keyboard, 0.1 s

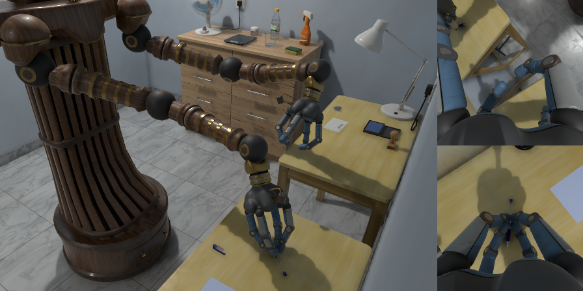R 162 752 651, 22 79 -57, -86 43 27, 5, tips 0 -10 178, 11 2 179, 0 14 178, -14 0 178. L 272 665 1032, -30 85 -44, -83 0 56, 32, tips 0 26 163, 143 0 160, 0 -26 163, -146 0 157. Camera 794, 0 54 84, 100 0 0

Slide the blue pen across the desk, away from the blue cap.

R> x5
